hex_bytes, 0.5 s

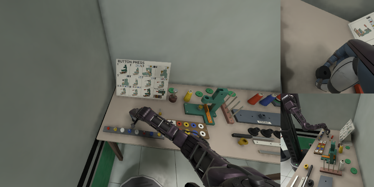R -44 684 378, 0 100 0, -62 0 79, 13, tips 13 21 104, 13 56 105, 5 37 62, -8 33 55, -18 33 50. Base. Camera 700, 0 75 67, 100 0 0

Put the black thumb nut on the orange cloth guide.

7FE7CF77E8018047C6FFF8018278007FF7D87FF8058007BE8008007D780D7FA7E8800800800
